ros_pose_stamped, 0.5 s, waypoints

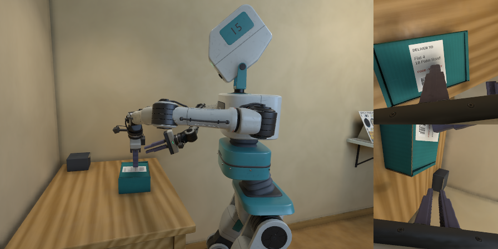R 509 -242 134, 94 2 -33, 33 8 94, 14. L 540 -98 97, 8 -34 -94, 22 -91 35, 0. Base. Camera 289 947 468, 0 -99 -16, -100 -1 2
right_pose: {position: {x: 0.5086, y: -0.2418, z: 0.1345}, orientation: {x: 0.551, y: 0.601, z: 0.398, w: 0.420}}
right_gripper: {position: 0.0142}
left_pose: {position: {x: 0.5404, y: -0.0983, z: 0.0969}, orientation: {x: 0.977, y: 0.117, z: 0.020, w: 0.175}}
left_gripper: {position: 0.0000}
base: {forward: 0.0000, left: 0.0000, turn_left: 0.000}

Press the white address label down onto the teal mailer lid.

right_pose: {position: {x: 0.5080, y: -0.2412, z: 0.1345}, orientation: {x: 0.551, y: 0.601, z: 0.397, w: 0.421}}
left_pose: {position: {x: 0.5095, y: -0.1054, z: 0.0886}, orientation: {x: 0.978, y: 0.117, z: 0.020, w: 0.174}}
base: {forward: 0.0004, left: 0.0000, turn_left: 0.000}
